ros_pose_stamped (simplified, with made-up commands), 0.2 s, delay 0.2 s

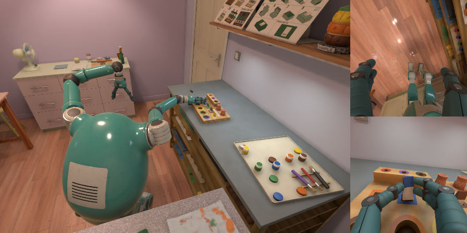R 758 -417 67, 39 -91 -10, -89 -41 19, 17, tips 0 -17 145, 12 17 146, -12 16 146. L 494 164 149, 0 0 -100, 0 -100 0, 126, tips 0 75 145, 12 -74 147, -12 -74 147. Base. Camera -579 -453 796, 81 17 -56, 21 -98 1
right_pose: {position: {x: 0.7577, y: -0.4170, z: 0.0674}, orientation: {x: 0.655, y: -0.347, z: 0.524, w: 0.420}}
right_gripper: {position: 0.0171}
right_thumb: {thumb_x: 0.0000, thumb_y: -0.0174, thumb_z: 0.1448}
right_index: {index_x: 0.0115, index_y: 0.0175, index_z: 0.1463}
right_middle: {middle_x: -0.0115, middle_y: 0.0161, middle_z: 0.1461}
left_pose: {position: {x: 0.4939, y: 0.1638, z: 0.1491}, orientation: {x: 1.000, y: 0.000, z: 0.000, w: 0.000}}
left_gripper: {position: 0.1261}
left_thumb: {thumb_x: 0.0000, thumb_y: 0.0751, thumb_z: 0.1454}
left_index: {index_x: 0.0115, index_y: -0.0741, index_z: 0.1465}
left_middle: {middle_x: -0.0115, middle_y: -0.0741, middle_z: 0.1465}
base: {forward: 0.0000, left: 0.0000, turn_left: 0.000}

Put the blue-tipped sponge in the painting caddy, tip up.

right_pose: {position: {x: 0.7596, y: -0.4199, z: 0.0607}, orientation: {x: 0.646, y: -0.369, z: 0.536, w: 0.400}}
right_gripper: {position: 0.0156}
right_thumb: {thumb_x: 0.0000, thumb_y: -0.0174, thumb_z: 0.1454}
right_index: {index_x: 0.0115, index_y: 0.0174, index_z: 0.1462}
right_middle: {middle_x: -0.0115, middle_y: 0.0152, middle_z: 0.1458}
left_pose: {position: {x: 0.4938, y: 0.1639, z: 0.1491}, orientation: {x: 1.000, y: 0.000, z: 0.000, w: 0.000}}
base: {forward: 0.0001, left: 0.0000, turn_left: 0.000}
